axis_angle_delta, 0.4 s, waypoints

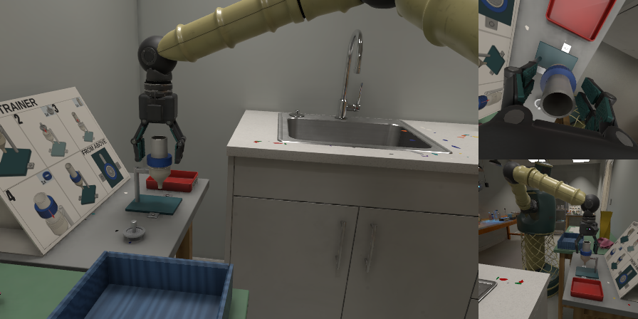R 880 -356 137, 1 1 -100, -77 -63 -1, 80. Camera 215 171 404, 59 -74 -31, -77 -63 4

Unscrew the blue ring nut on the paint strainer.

position: 0.0 0.0 0.1; rotation: 0.00 0.00 -1.00 49.9
